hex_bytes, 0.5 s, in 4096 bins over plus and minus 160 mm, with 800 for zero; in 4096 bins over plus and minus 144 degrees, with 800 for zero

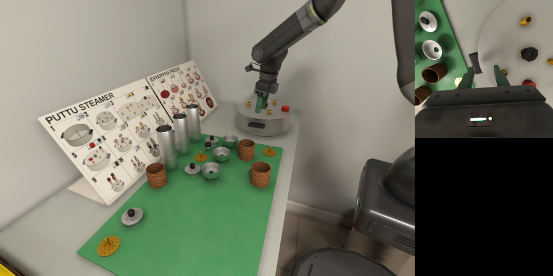R 210 332 804, -11 99 8, 57 0 82, 46. Base. Camera 468, -2 50 86, 100 4 0

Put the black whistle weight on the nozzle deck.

A922E79107E285B8789C9800800800
